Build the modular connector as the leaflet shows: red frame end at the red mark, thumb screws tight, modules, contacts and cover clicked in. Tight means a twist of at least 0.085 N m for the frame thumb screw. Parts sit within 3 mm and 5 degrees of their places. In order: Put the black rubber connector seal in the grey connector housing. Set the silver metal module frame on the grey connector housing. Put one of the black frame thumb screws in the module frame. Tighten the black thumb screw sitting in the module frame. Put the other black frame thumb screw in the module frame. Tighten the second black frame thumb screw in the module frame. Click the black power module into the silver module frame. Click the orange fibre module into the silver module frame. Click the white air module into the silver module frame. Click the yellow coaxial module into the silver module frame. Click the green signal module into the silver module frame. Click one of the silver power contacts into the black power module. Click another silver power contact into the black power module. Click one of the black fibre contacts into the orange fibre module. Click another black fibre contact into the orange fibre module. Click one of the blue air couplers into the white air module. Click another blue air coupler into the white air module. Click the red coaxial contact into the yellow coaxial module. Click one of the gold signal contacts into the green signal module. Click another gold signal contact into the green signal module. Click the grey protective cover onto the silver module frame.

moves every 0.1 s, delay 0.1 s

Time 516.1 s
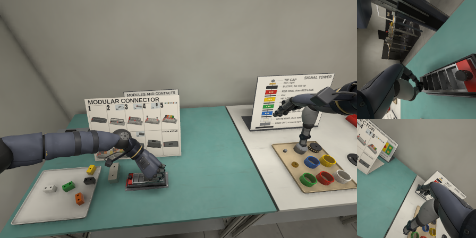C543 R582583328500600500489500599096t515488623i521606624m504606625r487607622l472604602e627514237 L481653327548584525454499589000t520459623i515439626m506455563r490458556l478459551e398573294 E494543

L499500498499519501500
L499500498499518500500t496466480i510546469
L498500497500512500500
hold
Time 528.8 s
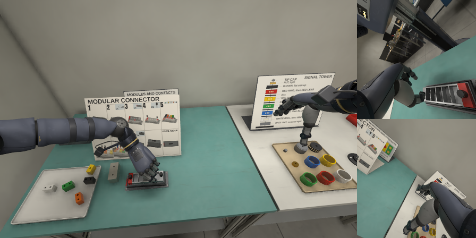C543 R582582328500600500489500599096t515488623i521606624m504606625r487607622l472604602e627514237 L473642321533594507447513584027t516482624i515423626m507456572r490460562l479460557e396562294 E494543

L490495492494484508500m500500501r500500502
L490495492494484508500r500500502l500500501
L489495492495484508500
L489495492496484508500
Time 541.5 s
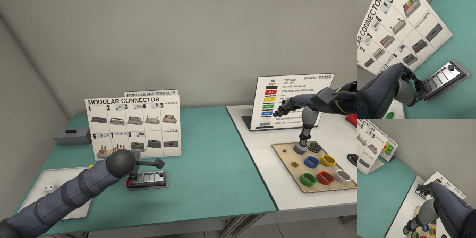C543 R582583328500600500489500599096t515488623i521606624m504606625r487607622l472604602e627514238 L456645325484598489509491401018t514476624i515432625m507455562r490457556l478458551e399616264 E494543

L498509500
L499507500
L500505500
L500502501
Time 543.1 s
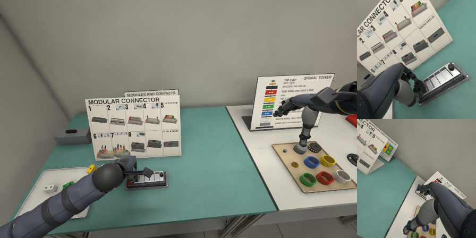C543 R582583328500600500489500599096t515488623i521606624m504606625r487607622l472604602e627514238 L455650324501600500508500400018t514477624i515432625m507455562r490457556l478458551e391615253 E494543

hold
hold
hold
L500503500
L500505500
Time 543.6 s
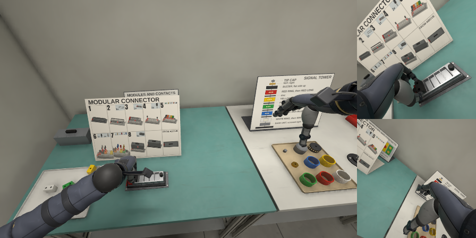C543 R582583328500600500489500599096t515488623i521606624m504606625r487607622l472604602e627514238 L455650324501600501508501400018t514477624i515432625m507455562r490457556l478458551e391615253 E494543

L500506500
L500507500
hold
hold
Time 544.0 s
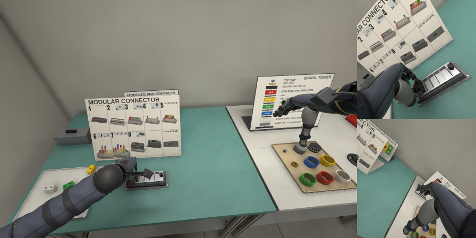C543 R582583328500600500489500599096t515488623i521606624m504606625r487607622l472604602e627514238 L455652324501600501508501400018t514477624i515432625m507455562r490457556l478458551e391615252 E494543

hold
Lt501488497i502512497
L500500500t500501500i500501500
L500494499t500501500i500499500
L500488499499500501500t500502500i500498500
L500490499t500503500i500497500
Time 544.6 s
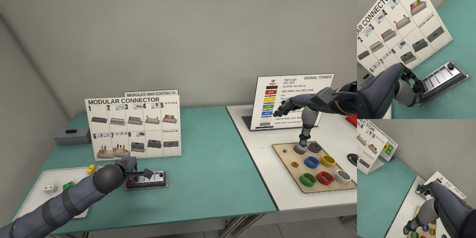C543 R582583328500600500489500599096t515488623i521606624m504606625r487607622l472604602e627514237 L455650324501600500508500400021t514478624i514429626m507455562r490457556l478458551e391615253 E494543

Lt500504500i500495500m500501503r500501502l500501501
L500499500t501503500m500501506r500501504l501503503
Ll500501504
Li501499500m500500506r500501506l500501503
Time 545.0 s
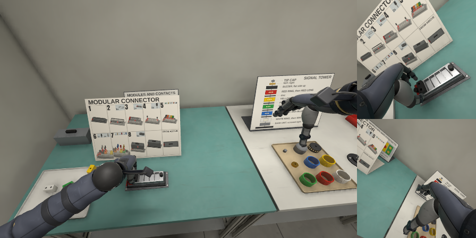C543 R582583328500600500489500599096t515488623i521606624m504606625r487607622l472604602e627514238 L455649324500600500508500400027t514482624i514425626m507456567r490458559l478460553e391615254 E494543

Lm499500506l500499504
Lt500491501i500510500m499500505r500501505l501501505
L500501500t500489501i500513500m500500503
Lt500488500i500512500
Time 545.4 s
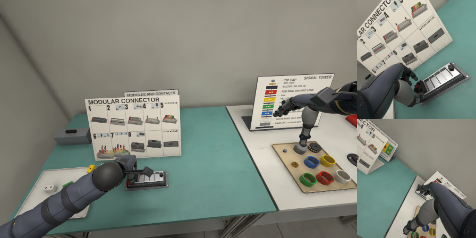C543 R582583328500600500489500599096t515488623i521606624m504606625r487607622l472604602e627514238 L455649324500600500508500400016t515475625i515432626m506456574r490460566l478461559e391615254 E494543

L500502500t500495500
L500502500t500499499i500503499
L500504499t501494498i502509497m500500499r500500499l500500499
L500506499t501488496i502514495m500500497r500500497l501500497
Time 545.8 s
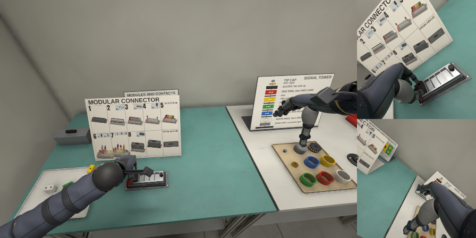C543 R582583328500600500489500599096t515488623i521606624m504606625r487607622l472604602e627514238 L455649324500600500508500400009t515471624i515437626m506456574r490460566l478461559e391615254 E494543

L500508499500500500500t502480493i504522492
L500509498501500500500t503471489i505529487m500500497r500500497l501499497
L500511498m500500497r500500497
L501512499t503472489m500500497l501500498
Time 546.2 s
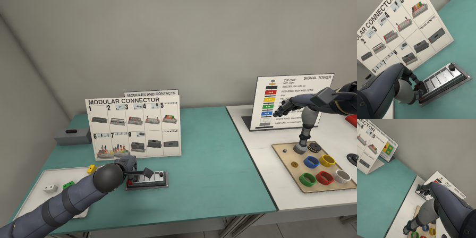C543 R582583328500600500489500599096t515488623i521606624m504606625r487607622l472604602e627514238 L455650325500600503509503400009t516471624i517438625m507456570r490460562l479460556e391616253 E494543

L501511499499501500500i503527488m500500497r500500497l500500498
Lt502475491i503525490m500500497l500500498
Lt501477492i502523491m500500497r500499497l500500498
Lt501479493i502522491m500500497l500499498
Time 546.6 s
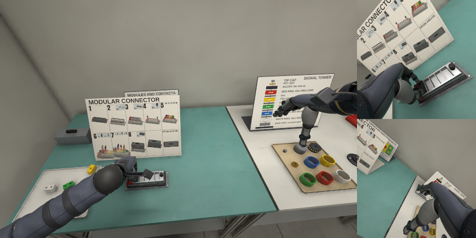C543 R582583328500600500489500599096t515488623i521606624m504606625r487607622l472604602e627514238 L455651325500600503508503400009t515470624i516437626m507456566r490460559l479460553e391616253 E494543

L500506499t501482494i502519493m500500497r500499498
L502502499498501500500t500484495i500517494m500499498r500499498
L501498499497500500500l500499499
L500494499498500500500r500499499
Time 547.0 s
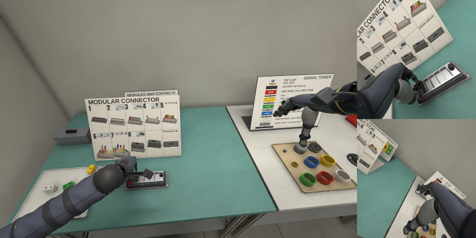C543 R582583328500600500489500599096t515488623i521606624m504606625r487607622l472604602e627514237 L455651324500600500508500400009t514471624i515437626m507455563r490458557l478459551e391615253 E494543

L500493499i503517494r500498499
L500496499
L500498500t501495499i501505499
Lt500507503i499492503m500501511r500503510l501502509
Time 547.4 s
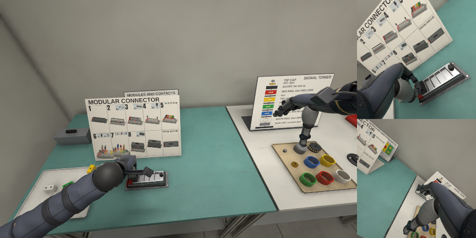C543 R582583328500600500489500599096t515488623i521606624m504606625r487607622l472604602e627514238 L455649324500600500508500400000t516460621i517449622m507455563r490457556l478459551e391615254 E494543

Lt499508503i498490503m500501508r500503507l501502506
Ll500501504
Lm499500502r500500502l500500502
L493496497500498500500t500508500i499491500
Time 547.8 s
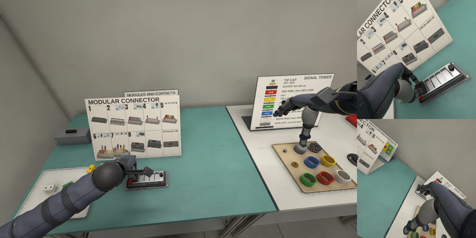C543 R582583328500600500489500599096t515488623i521606624m504606625r487607622l472604602e627514238 L455649324500600500508500400005t515467624i516439625m506456572r490460563l478461558e391615254 E494543

L481489493500495500500t500516500i499484500m500500502r500500502e486489494
L468487489500492500500m500500502r500500502l500500501
L459490485500489500500i500492500
L453497482500487500500
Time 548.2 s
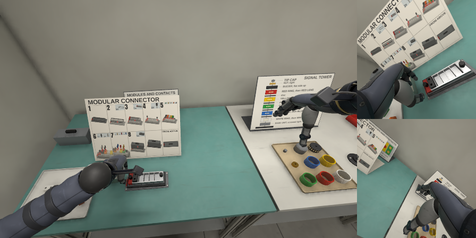C543 R582583328500600500489500599096t515488623i521606624m504606625r487607622l472604602e627514237 L443644319500600500519500402027t515482624i515424625m506456574r490460566l478461559e383609247 E494543

L451502482500487500500
L452505483500487500500
L452508483500487500500e476465470
L453511483500487500500e479463474
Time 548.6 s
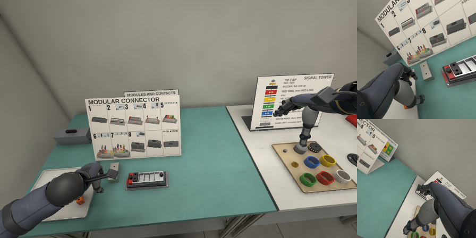C543 R582583328500600500489500599096t515488623i521606624m504606625r487607622l472604602e627514238 L422646312500600500538500408029t515483624i515423625m506456574r490460566l478461560e372596233 E494543

L455514483500487500500e483464477
L461513486500489500500
L471511490500492501500
L483507494500495501500
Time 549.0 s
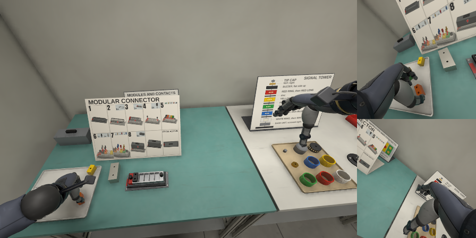C543 R582583328500600500489500599096t515488623i521606624m504606625r487607622l472604602e627514238 L407651306500600501551500414029t515483624i515423625m506456574r490460566l478461560e367585226 E494543

L492504497499497500500
L497501499
L499500500
hold
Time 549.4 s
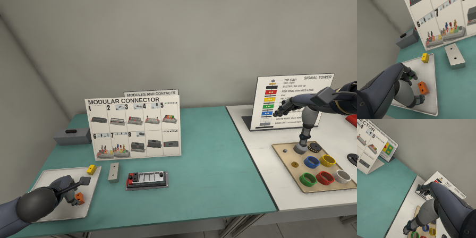C543 R582583328500600500489500599096t515488623i521606624m504606625r487607622l472604602e627514238 L403652305500600500555500416029t515483624i515423625m506456574r490460566l478461560e366582225 E494543

hold
L500506499
L500512499
L500513499
L500510500
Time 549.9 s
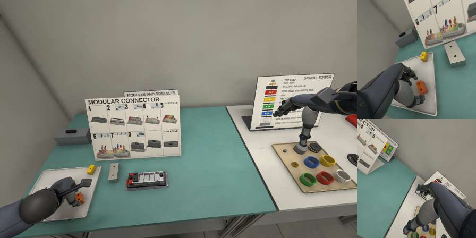C543 R582583328500600500489500599096t515488623i521606624m504606625r487607622l472604602e627514238 L403656304500600500555500416029t515483624i515423625m506456574r490460566l478461560e366584224 E494543

L500506500
hold
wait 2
Lt500494500i500505500
hold
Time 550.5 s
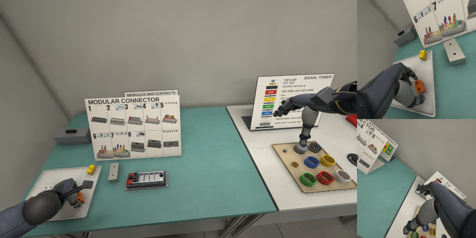C543 R582583328500600500489500599096t515488623i521606624m504606625r487607622l472604602e627514238 L403658304500600500555500416028t515483624i515424625m506456574r490460566l478461560e367585224 E494543

Lt500495500i500505500
Lt500496500i500504500
Lt500496500i500505500
Li500504499
Lt501488497i501512497m500500497r500500498l501500498
